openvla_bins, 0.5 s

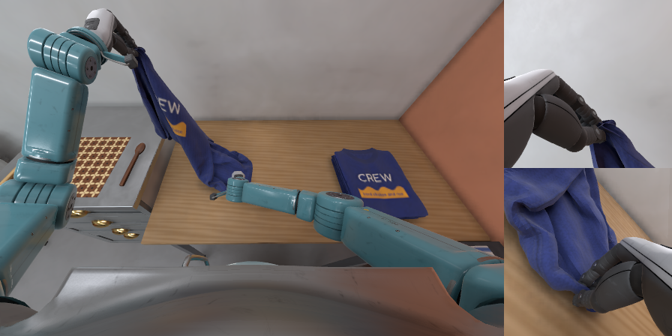R -61 91 743, 0 57 82, 0 -82 57, 1, tips 15 37 126, 22 52 126, 3 52 126. L -337 -342 470, 0 -22 98, 17 96 22, 0, tips 15 -30 125, 21 -43 123, 5 -45 125. Base. Head 0 55. Camera 1484, 0 -57 -82

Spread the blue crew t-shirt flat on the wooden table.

140 107 101 132 128 128 0 128 128 128 128 128 128 128 128 128 128 144 130 122 128 132 0 128 128 128 128 128 128 128 128 128 128 128 128 128 128
